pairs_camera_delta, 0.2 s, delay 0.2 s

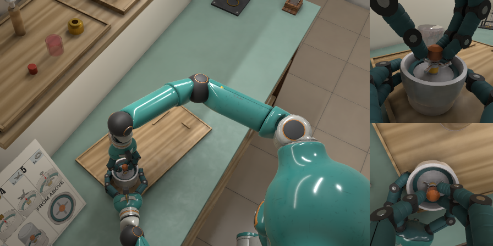R -197 141 1381, -7 59 80, 83 -41 37, 15, tips 0 -17 146, 12 16 147, -12 16 147. L -200 170 1411, -19 -71 67, 98 -10 17, 84, tips 0 54 145, 12 -48 147, -12 -48 147. Base. Camera 1321, 9 -57 -82

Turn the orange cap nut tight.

R: position x=+0 y=+0 z=+1 rotation rx=-0.5 ry=+3.3 rz=+4.8 grip=-15 thumb thumb_x=+0 thumb_y=+6 thumb_z=-1 index index_x=+0 index_y=-5 index_z=+0 middle middle_x=+0 middle_y=-6 middle_z=-1 | L: position x=+0 y=+0 z=+0 rotation rx=+0.0 ry=+0.0 rz=+0.0 grip=-15 thumb thumb_x=+0 thumb_y=-29 thumb_z=-2 index index_x=+0 index_y=+21 index_z=-2 middle middle_x=+0 middle_y=+23 middle_z=-2 | base forward=+0 left=+0 turn_left=+0.0
